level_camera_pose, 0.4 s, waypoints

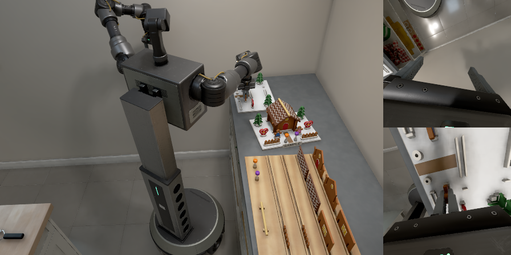R 249 1131 1511, 0 100 0, 100 0 2, 7. L -333 856 1699, 0 100 0, -81 0 59, 110. Base. Camera 1189, -7 67 74, 100 10 0
R562783628500600500600500502007 L417714675500600500419500559110 B500500500

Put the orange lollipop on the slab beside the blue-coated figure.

R562782628500600500600500502024
